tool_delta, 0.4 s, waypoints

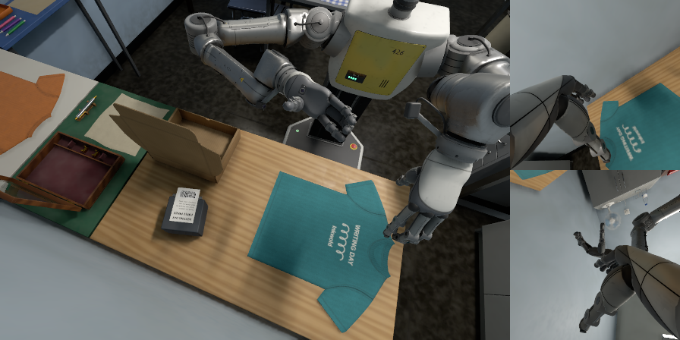R 120 364 277, -12 -50 -86, 93 24 -28, 104, tips 9 -10 133, 25 112 135, 7 113 135, -11 113 131. L 301 468 139, 0 100 0, 32 0 95, 104, tips 9 10 133, 25 -112 135, 7 -113 135, -11 -113 131. Base. Camera 812, 1 90 43, 100 -1 0

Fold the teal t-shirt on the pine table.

R562507511527550556500t500500500i500500500r500500500 L500500500500500500500 B500500500
